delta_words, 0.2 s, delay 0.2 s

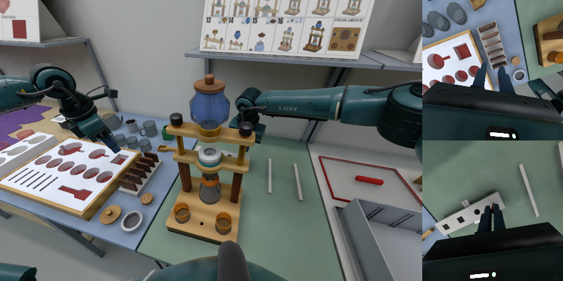R 128 396 445, 11 98 18, 87 0 -50, 7. L -295 314 360, 15 98 14, 67 0 -74, 25. Base. Head 6 39. Camera 1276, 0 63 78, 100 0 0

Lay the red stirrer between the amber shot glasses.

R up 12 close 6 L right 0 B500500500
